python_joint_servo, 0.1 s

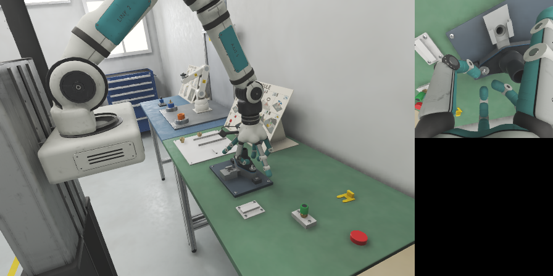R joints -6 40 115 0 24 -9, 522 47 80, 0 0 -100, 97 26 0, 30, tips 0 -23 132, 112 -36 130, 13 19 132, -14 19 132, -112 -36 130. Torso joints 831. Base. Camera 161 -628 515, 27 88 -40, 94 -33 -11
arm.servo_j([-0.099, 0.706, 2.010, 0.001, 0.421, -0.163])
arm.gripper.move(0.030)
arm.move_thumb(0.000, -0.023, 0.132)
arm.move_index(0.112, -0.036, 0.130)
arm.move_middle(0.013, 0.019, 0.132)
arm.move_ring(-0.014, 0.019, 0.132)
arm.move_little(-0.112, -0.036, 0.130)
torso.move(0.831)
base.move(0.000, 0.000, 0.000)

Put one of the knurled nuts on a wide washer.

arm.servo_j([-0.100, 0.642, 2.024, 0.001, 0.472, -0.161])
arm.move_index(0.112, -0.037, 0.129)
arm.move_middle(0.013, 0.018, 0.132)
arm.move_ring(-0.013, 0.019, 0.132)
arm.move_little(-0.113, -0.037, 0.130)
